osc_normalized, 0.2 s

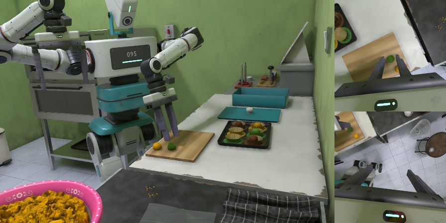R 358 -362 293, 0 0 -100, 0 -100 0, 128. L 520 -58 69, 28 8 -96, 26 -97 0, 41. Base. Camera 1327 -592 438, -81 52 -28, 56 83 -7

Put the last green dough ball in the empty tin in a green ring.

[0.000, 0.000, 0.000, 0.000, 0.000, 0.000, -1.00, 0.000, -0.003, -0.009, 0.000, 0.000, 0.000, 0.36, 0.000, 0.000, 0.000]
